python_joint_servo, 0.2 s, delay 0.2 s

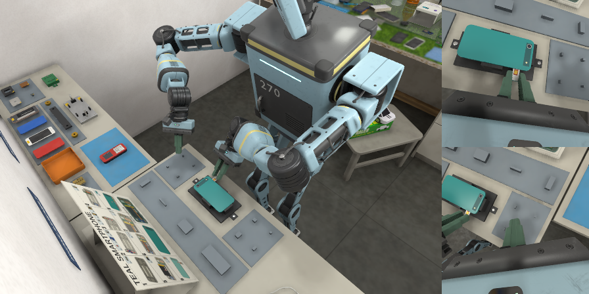R joints 87 60 -92 125 -122 56 34, 437 -196 952, 40 31 -86, 62 -78 0, 0. L joints 92 3 -113 112 -145 91 120, 382 -37 896, 62 0 -78, 1 -100 0, 14. Torso joints 495. Base. Camera 810 514 1845, -42 -51 -75, -74 67 -4
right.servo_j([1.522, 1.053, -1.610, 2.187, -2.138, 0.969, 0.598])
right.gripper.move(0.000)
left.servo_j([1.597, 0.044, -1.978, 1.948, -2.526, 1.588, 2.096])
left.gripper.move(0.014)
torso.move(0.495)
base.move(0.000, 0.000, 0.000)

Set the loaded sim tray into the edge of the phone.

left.servo_j([1.601, 0.050, -1.976, 1.931, -2.526, 1.573, 2.082])
left.gripper.move(0.009)
